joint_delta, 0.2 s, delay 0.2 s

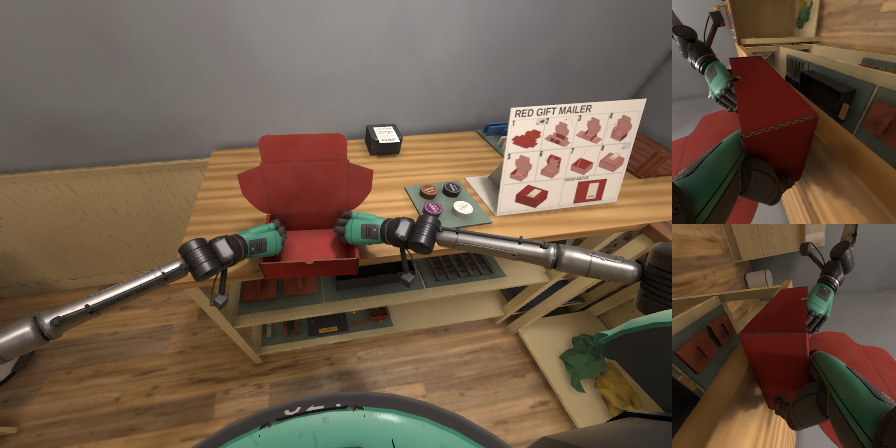R joints 47 57 -79 103 45 -9 -38, 504 -120 31, 72 5 -69, 5 99 13, 14, tips 15 37 122, 21 67 126, 4 66 125, -12 64 121, -28 63 109. L joints 44 50 -74 102 29 -19 -40, 520 99 29, 81 3 -58, 3 100 9, 3, tips 15 -36 123, 21 -55 123, 4 -54 125, -12 -54 121, -28 -57 109. Torso joints 370. Base. Head -9 47. Camera 87 -11 546, 66 -10 -75, -15 -99 0

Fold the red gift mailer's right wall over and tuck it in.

R506501495496506504499486t504523491i499480494m500491498r501495499l500499500 L465490524490454511512497t506461478i499512494m501511494r501504499l500500500 B500500500
